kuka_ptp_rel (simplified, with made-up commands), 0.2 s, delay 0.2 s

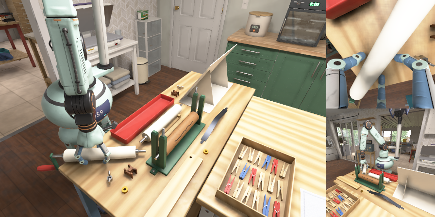R joints 31 34 134 15 8 4, 284 -178 27, 0 0 -100, 64 -77 0, 72, tips 0 -48 147, 34 24 147, -35 24 147. Torso joints 315. Base. Camera 754 -429 598, -45 68 -58, 83 56 2

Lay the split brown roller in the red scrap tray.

PTP_REL {A1 0.08, A2 -1.60, A3 0.32, A4 -1.86, A5 1.22, A6 1.80}
GRIP(86.2)
SET_thumb({thumb_x 0.0, thumb_y 1.0, thumb_z 0.0})
SET_index({index_x -1.0, index_y -0.5, index_z 0.0})
SET_middle({middle_x 1.0, middle_y -0.5, middle_z 0.0})
